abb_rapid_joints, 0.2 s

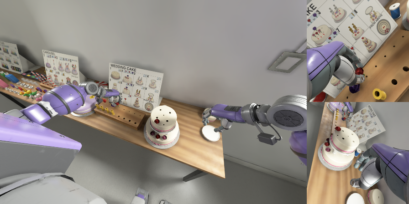R joints 49 55 -41 124 72 -69 -7, 386 -130 245, 0 1 -100, 50 86 0, 30, tips 15 24 125, 23 69 125, 6 70 125, -10 40 66. L joints 25 62 -23 80 80 -43 -28, 455 426 98, 0 0 -100, -93 36 0, 18, tips 15 -29 124, 24 -62 125, 7 -63 125, -10 -40 60. Torso joints 521. Base. Head 20 48. Camera 99 27 635, 63 23 -74, 34 -94 0
T_ROB_R: MoveAbsJ [49.0,55.0,-41.5,123.5,71.9,-68.6,-6.9], vmax, fine, tool0;
T_ROB_R: g_MoveTo 30.3;
T_ROB_R: Set_thumb [15.3,24.2,124.5];
T_ROB_R: Set_index [23.5,69.4,125.3];
T_ROB_R: Set_middle [6.1,69.6,125.3];
T_ROB_R: Set_ring [-9.9,40.3,66.4];
T_ROB_L: MoveAbsJ [24.9,61.6,-23.5,80.2,80.1,-43.5,-27.8], vmax, fine, tool0;
T_ROB_L: g_MoveTo 17.9;
T_ROB_L: Set_thumb [15.4,-29.3,124.2];
T_ROB_L: Set_index [24.1,-61.8,125.3];
T_ROB_L: Set_middle [6.7,-62.7,125.5];
T_ROB_L: Set_ring [-9.8,-40.2,60.2];
Set_torso [521.1];
Set_base [0.0,0.0,0.0];
Set_head [20.1,48.1];

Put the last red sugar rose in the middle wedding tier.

T_ROB_R: g_MoveTo 30.2;
T_ROB_R: Set_thumb [15.1,24.1,124.5];
T_ROB_R: Set_index [23.4,68.6,125.3];
T_ROB_R: Set_middle [6.1,69.8,125.4];
T_ROB_R: Set_ring [-9.9,39.9,66.3];
T_ROB_L: MoveAbsJ [24.1,67.0,-21.7,88.5,79.4,-46.1,-19.9], vmax, fine, tool0;
T_ROB_L: g_MoveTo 3.0;
T_ROB_L: Set_thumb [16.4,-40.7,121.3];
T_ROB_L: Set_index [23.0,-56.0,123.6];
T_ROB_L: Set_middle [6.4,-56.9,123.4];
T_ROB_L: Set_ring [-9.8,-41.2,57.2];
Set_base [-0.1,0.1,0.0];
